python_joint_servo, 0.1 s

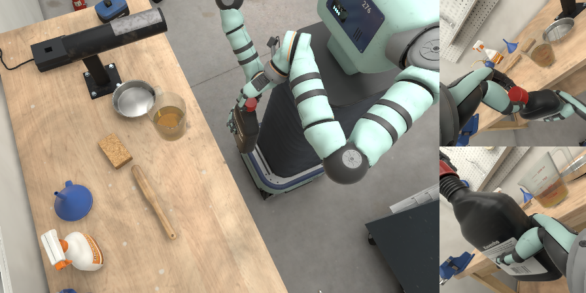R joints 61 21 -118 91 -32 -85 -110, 388 71 945, 21 98 0, 98 -21 -2, 51, tips 12 4 105, 18 66 105, 4 67 105. L joints 72 40 -66 129 97 -136 153, 384 64 1101, 0 0 -100, -99 -14 0, 31, tips 12 -17 104, 16 -61 105, 3 -61 105. Torso joints 370. Camera 664 433 1875, -18 -33 -93, -91 41 3
right.servo_j([1.062, 0.369, -2.060, 1.589, -0.557, -1.475, -1.922])
right.gripper.move(0.051)
right.move_thumb(0.012, 0.004, 0.105)
right.move_index(0.018, 0.066, 0.105)
right.move_middle(0.004, 0.067, 0.105)
left.servo_j([1.255, 0.695, -1.154, 2.260, 1.694, -2.382, 2.673])
left.gripper.move(0.031)
left.move_thumb(0.012, -0.017, 0.104)
left.move_index(0.016, -0.061, 0.105)
left.move_middle(0.003, -0.061, 0.105)
torso.move(0.370)

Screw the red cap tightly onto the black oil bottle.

right.servo_j([1.063, 0.370, -2.059, 1.592, -0.555, -1.475, -1.924])
right.gripper.move(0.036)
right.move_thumb(0.017, 0.047, 0.095)
right.move_index(0.017, 0.038, 0.096)
right.move_middle(0.004, 0.052, 0.101)
left.servo_j([1.245, 0.694, -1.157, 2.259, 1.679, -2.379, 2.668])
left.gripper.move(0.016)
left.move_thumb(0.016, -0.056, 0.087)
left.move_index(0.017, -0.035, 0.095)
left.move_middle(0.004, -0.047, 0.100)
